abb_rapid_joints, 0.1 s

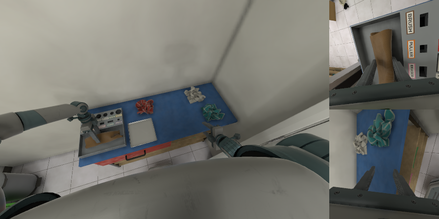R joints -38 33 -5 130 -1 -45 -57, 366 -345 873, 71 0 -71, -71 -1 -71, 61. L joints 65 47 -108 81 92 -69 -53, 470 378 818, -37 -2 -93, 92 6 -38, 52. Torso joints 900. Base. Head -12 58. Camera 121 -14 1610, 52 -11 -85, -21 -98 0
T_ROB_R: MoveAbsJ [-38.4,32.7,-4.5,130.2,-1.2,-45.3,-56.5], vmax, fine, tool0;
T_ROB_R: g_MoveTo 60.5;
T_ROB_L: MoveAbsJ [64.8,47.4,-108.1,81.3,92.0,-68.7,-52.8], vmax, fine, tool0;
T_ROB_L: g_MoveTo 51.6;
Set_torso [900.0];
Set_base [0.0,0.0,0.0];
Set_head [-12.0,58.1];

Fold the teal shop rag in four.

T_ROB_L: MoveAbsJ [66.1,47.5,-108.8,81.6,92.7,-68.8,-52.8], vmax, fine, tool0;
T_ROB_L: g_MoveTo 54.1;
